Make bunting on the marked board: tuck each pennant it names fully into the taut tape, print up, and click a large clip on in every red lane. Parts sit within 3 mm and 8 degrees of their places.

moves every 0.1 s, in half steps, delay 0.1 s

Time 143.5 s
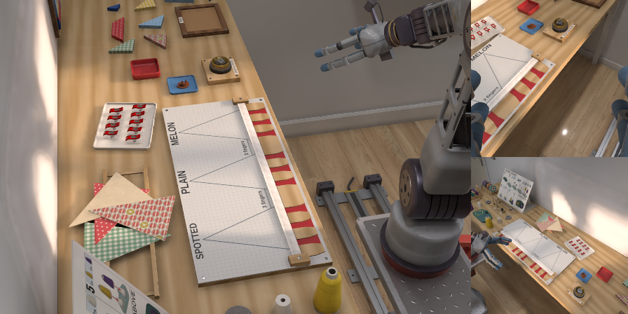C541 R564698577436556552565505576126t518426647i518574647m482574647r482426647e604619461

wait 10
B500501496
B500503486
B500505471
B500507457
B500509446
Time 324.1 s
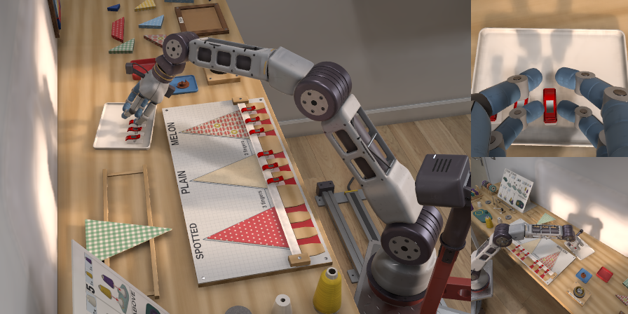C541 R432755586442581498497500600010t518487646i518513647m482514646r482487647e551705541

Rt500504500i500495500m500496500r500505500
Rt500504500i500495500m500496500r500505500
Rt500504500i500495500m500496500r500505500
Rt500504500m500495500
R500498500t500502499i500495498m500495498r500505498
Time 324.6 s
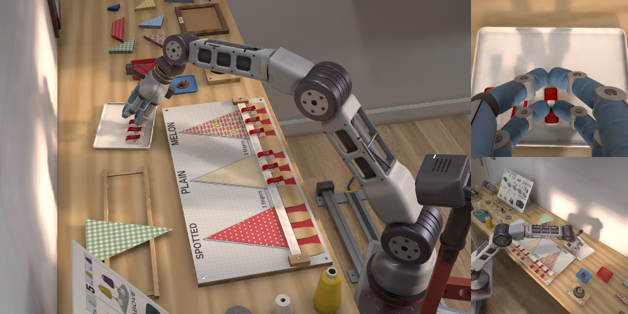C541 R432755586442581499497500600000t518493647i518506647m482510647r482493647e551705541

R500486500t500502498i500495497r500506497
R506470496m500495497
R528456478
R553450459500498500500
R574464442500496500500
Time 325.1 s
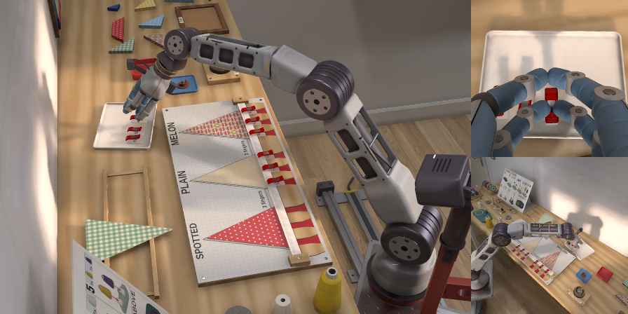C541 R436748583442581499497500600000t518492646i518505646m482511647r482493647e557699537

R586484435500496500500
R591496430498496499500
R591498430498496499500
R589500429500494500500
R589500429501494498500
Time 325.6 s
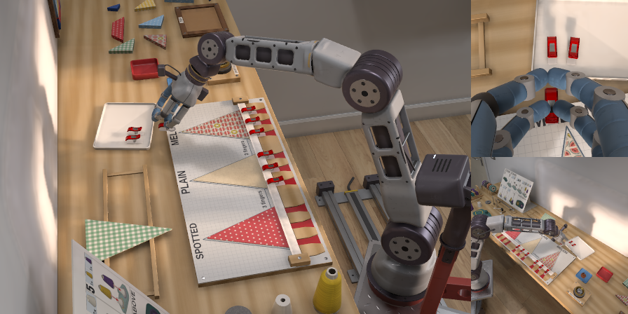C541 R459745565441581496494500600000t518492646i518505646m482511647r482493647e582685523

R591502430499494497500
R591500430498494499500
R590498432498494499500
R588500431499494497500
R589500429501494498500
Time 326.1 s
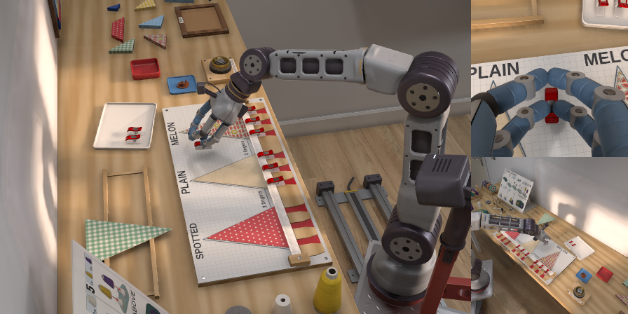C541 R483745547442581493488500599000t518492646i518505646m482511647r482493647e607680510

R591500430500494500500
R591500430498494499500
R590500432499494497500
R588500431
R589500429500496500500
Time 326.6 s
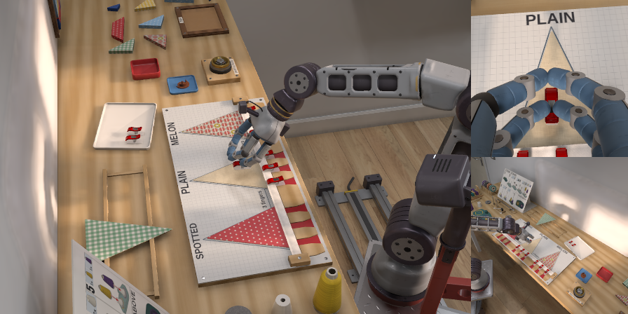C541 R505745530442581491484500599000t518492646i518505646m482511647r482493647e628682501

R589500429500494500500
R590500432
R585506434499496497500
R578512440
R556518456
